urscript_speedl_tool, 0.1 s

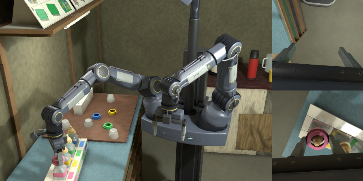R -356 839 1119, 0 100 0, -46 0 89, 56. L 128 709 1102, 0 100 0, 93 0 -37, 110. Base. Camera 988, -1 41 91, 100 1 0

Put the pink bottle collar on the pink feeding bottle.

speedl(in_tool([0.001, -0.008, 0.023, 0.00, 0.00, 0.00]), a=5) # right
rq_move(148) # right
speedl(in_tool([0.000, 0.000, 0.000, 0.00, 0.00, 0.00]), a=5) # left
rq_move(0) # left
set_base([0.000, 0.000, 0.00])
